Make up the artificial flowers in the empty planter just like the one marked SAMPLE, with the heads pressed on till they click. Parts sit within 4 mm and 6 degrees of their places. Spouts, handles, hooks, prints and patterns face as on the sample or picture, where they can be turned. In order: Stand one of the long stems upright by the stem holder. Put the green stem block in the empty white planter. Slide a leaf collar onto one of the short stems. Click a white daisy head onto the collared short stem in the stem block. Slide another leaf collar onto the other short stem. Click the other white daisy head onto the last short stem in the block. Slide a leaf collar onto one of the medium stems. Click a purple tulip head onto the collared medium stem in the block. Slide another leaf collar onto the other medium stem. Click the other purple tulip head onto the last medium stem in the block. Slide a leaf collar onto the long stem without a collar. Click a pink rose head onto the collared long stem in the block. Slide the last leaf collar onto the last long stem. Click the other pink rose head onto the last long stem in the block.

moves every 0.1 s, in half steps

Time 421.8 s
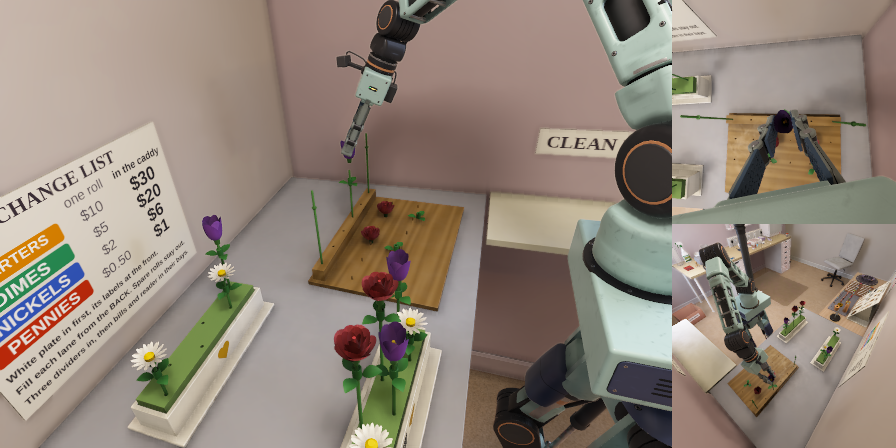C533 R502594478460592504511500599025e580491414

R500512500
hold
hold
hold
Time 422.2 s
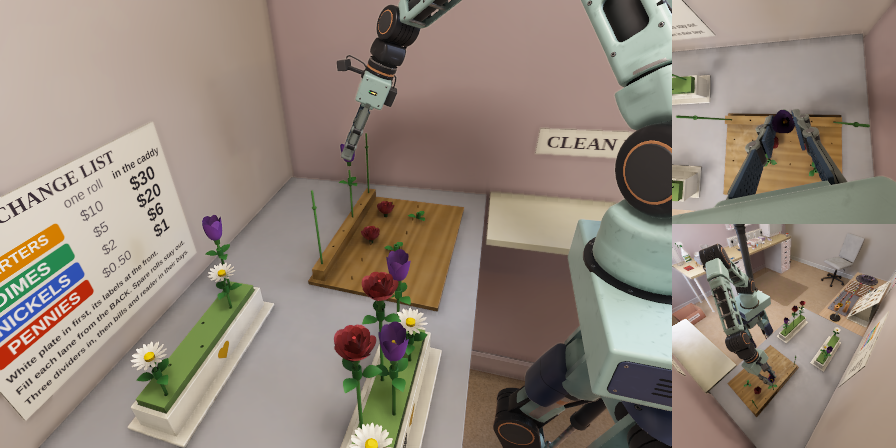C533 R502595478459591504511500599031e580491415

hold
hold
hold
R500502500
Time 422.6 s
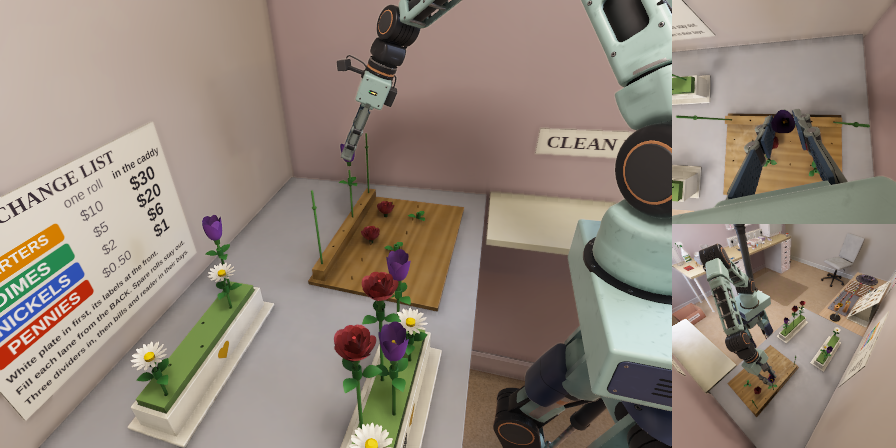C533 R502595478459591504511500599033e580491415

R500504503
R500508503
R499508504
R499508501
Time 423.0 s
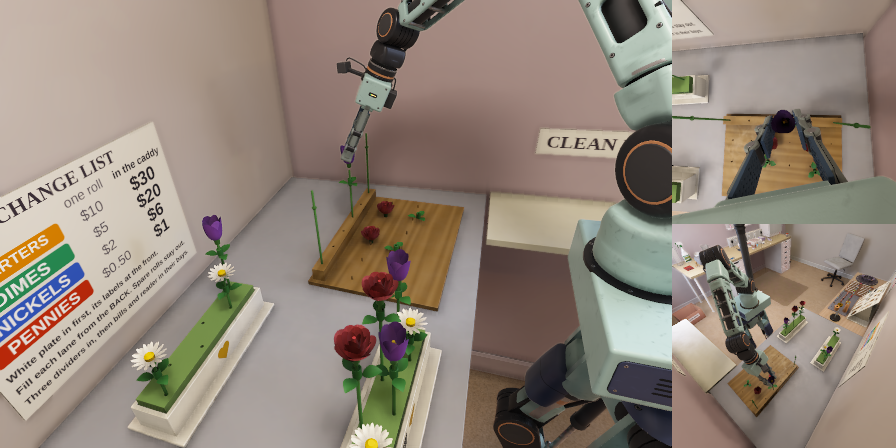C533 R502597479459591504511500599033e580492416

R499508501
R500510500
R500510500
R500510500
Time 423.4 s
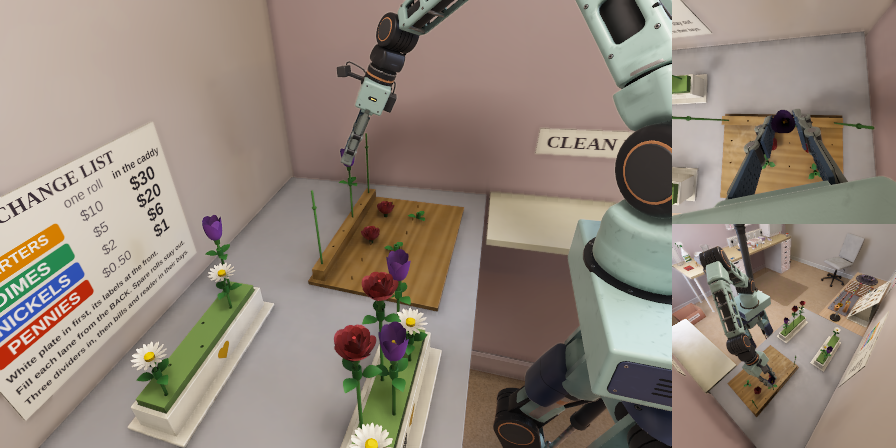C533 R502599479459591504511500599033e580493416

R500510500
R501510499
R501512499
R501512499
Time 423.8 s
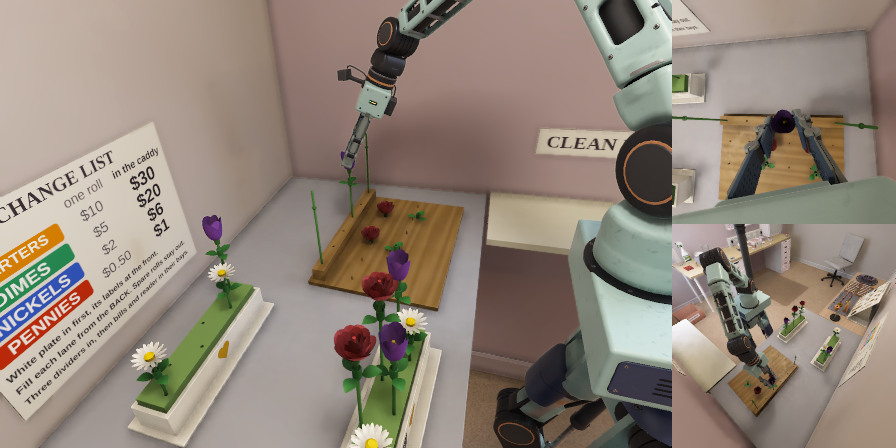C533 R502601478459591505511500599033e580493417

R500512497
R500514497
R500514497
hold
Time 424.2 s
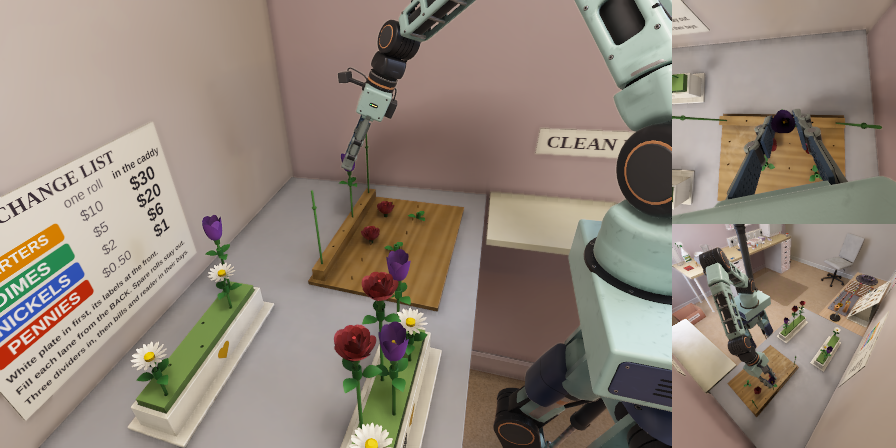C533 R502602478459591505511500599033e580494417

R501516499
hold
hold
hold
R500490500
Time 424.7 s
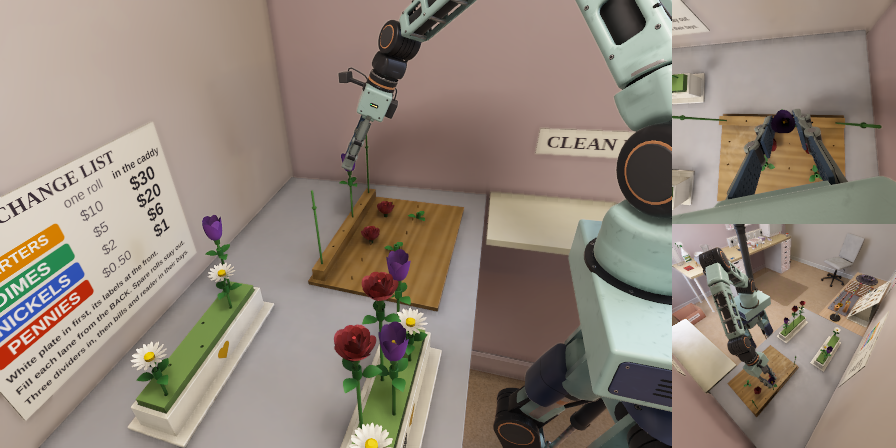C533 R502602478459591505511500599033e580494417

R500466500500500500500
R497440500
R497426494
R487416481500502500500
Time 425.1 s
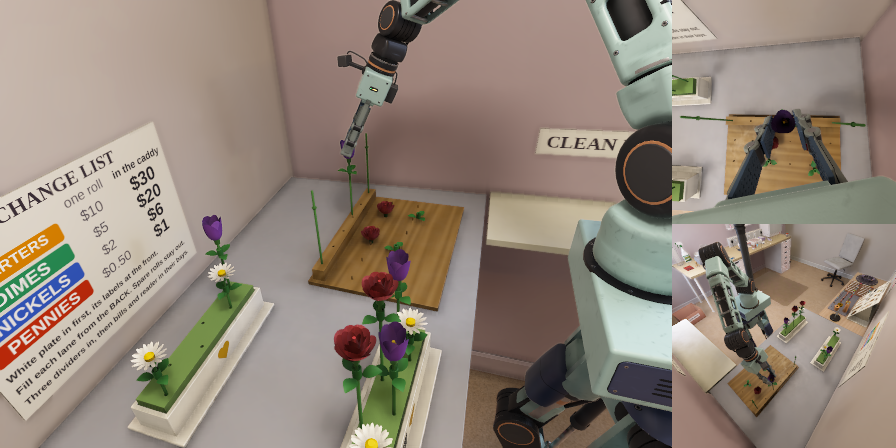C533 R502591478459591505512499599033e581489413

R475410463
R465416442500502500500
R458428429500504500500
R453442420499504499500
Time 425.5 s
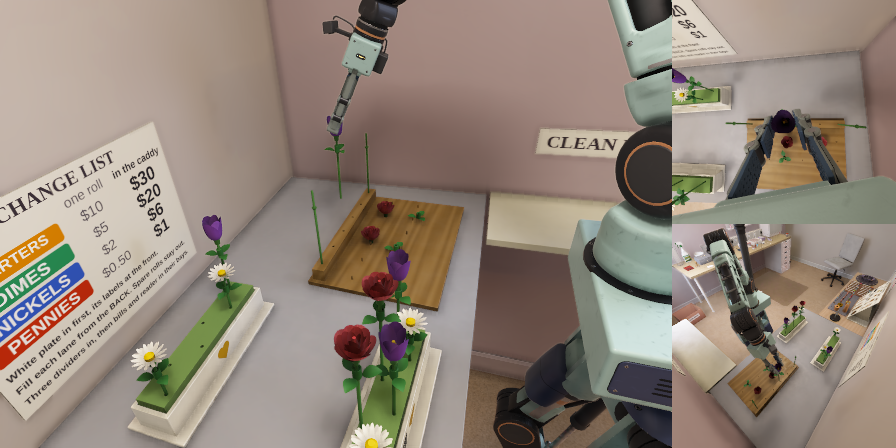C533 R495573466459591507514499599033e580481401

R448450416499504499500
R444458412499504501500
R446466410499506501500
R444470409500506500500
